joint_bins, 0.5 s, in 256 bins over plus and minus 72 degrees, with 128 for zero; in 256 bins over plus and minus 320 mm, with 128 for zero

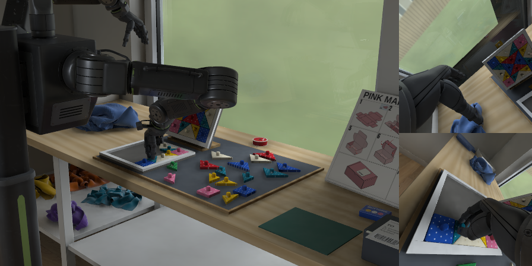R joints 84 44 -115 125 48 -35 32, 380 -42 40, 0 0 -100, 39 92 0, 6, tips 12 28 105, 20 47 105, 5 47 105, -8 35 49, -18 34 45. L joints 139 50 -120 108 91 -68 56, 529 209 364, 0 0 -100, -100 0 0, 81, tips 13 10 103, 18 -89 104, 3 -90 105, -11 -90 102, -24 -88 86. Torso joints 669. Base. Camera -681 -1322 624, 68 68 -29, 71 -71 0

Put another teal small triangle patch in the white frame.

128 128 128 128 128 128 128 45 128 125 129 128 130 129 128 131 129 128 128 128 128 128 128 128 128 128 128 128 128 128 255 128 128 128 128 128 128 128 128 128 128 128 128 128 128 128 128 128 128 128
